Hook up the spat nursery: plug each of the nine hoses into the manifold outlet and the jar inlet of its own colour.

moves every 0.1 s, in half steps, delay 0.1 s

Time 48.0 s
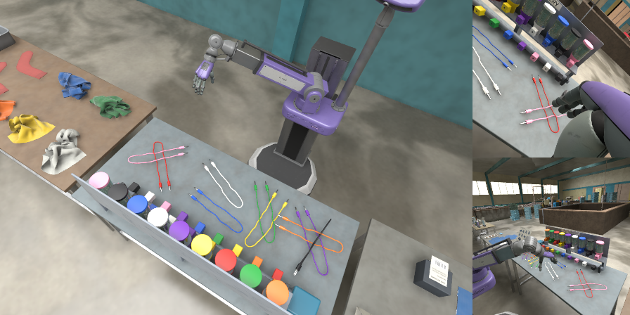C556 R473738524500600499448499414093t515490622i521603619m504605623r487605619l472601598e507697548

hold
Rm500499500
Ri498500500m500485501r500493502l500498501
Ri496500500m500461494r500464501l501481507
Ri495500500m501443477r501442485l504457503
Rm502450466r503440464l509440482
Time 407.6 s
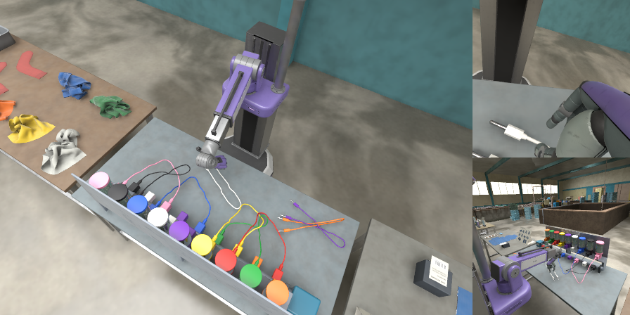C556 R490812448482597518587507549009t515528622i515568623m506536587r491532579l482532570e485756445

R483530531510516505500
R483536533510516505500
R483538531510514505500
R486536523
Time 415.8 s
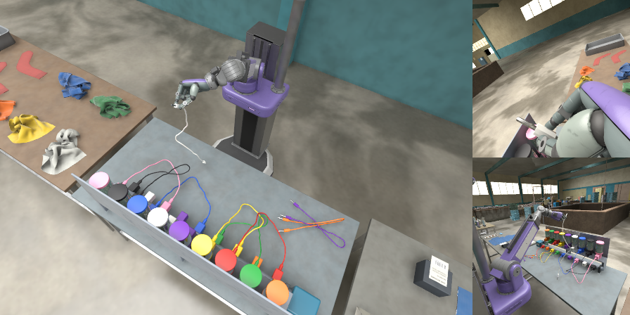C556 R457676426457547423413500549000t517538622i516561622m507533570r492529563l483531556e508669473

R494522505506500499500
R489550507513500493500
R483580511519500490500
R479608512525500486500t502530484i506468486
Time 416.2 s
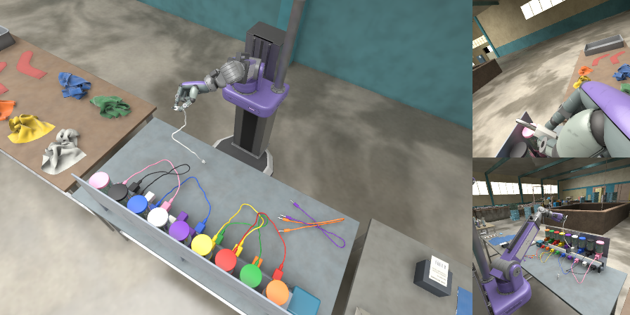C556 R456681427458551425413500549000t516538622i516561622m507533570r492529563l483531556e507672473

R475624512529500484500t503531483i507466485
R473632510530500482500t503533481i507465483
R467634505525502484500
R464636499521502488500
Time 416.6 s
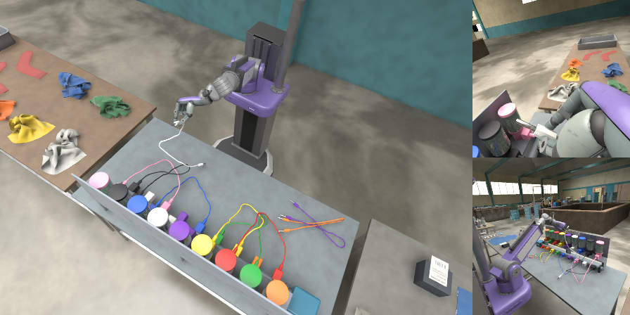C556 R452705429464567436413499549000t516538622i516561622m507533570r492529563l483531556e502685472

R460636495517500491500
R462634493515500491500
R462636495515502491500
R463632487519504490500
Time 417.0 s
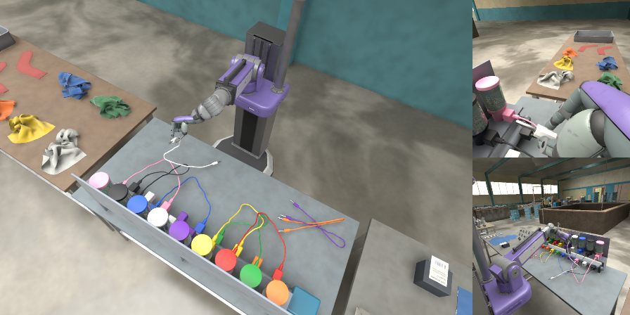C556 R445733428468577445413500549000t515538622i516561622m507533570r492529563l483531556e495703468

R464632479523506486500
R467628467527506484500
R467626457530508482500
R470624455527508484500
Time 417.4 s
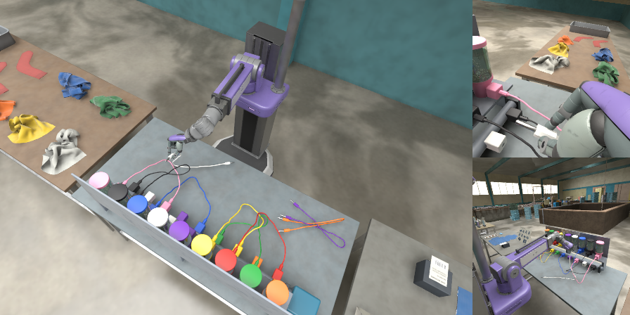C556 R438761424474587458415499552000t515538622i516561622m507533570r492529563l483531556e486721457

R473620460521506486500
R480614470513504491500
R486610481506502495500
R489604487
